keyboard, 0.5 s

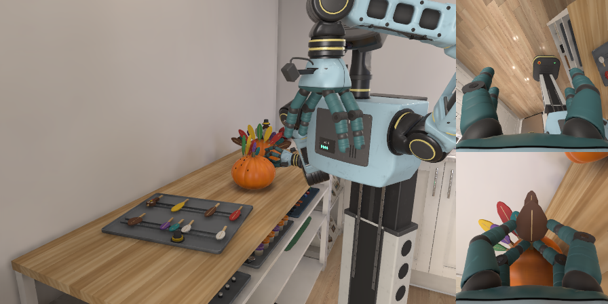R 191 466 1696, -89 1 46, 20 92 35, 43, tips 18 -30 130, 19 29 131, -19 8 131, -19 -10 130. L 164 129 606, 0 100 0, -53 0 85, 112, tips 19 66 131, 19 -66 131, -19 -66 131, -19 66 131. Base. Camera 587, 0 25 97, 100 1 0

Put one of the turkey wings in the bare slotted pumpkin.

R> a1 f1 s2 x15 thumb 0 -5 1 index 0 9 3 middle 0 7 4 ring 0 -7 4
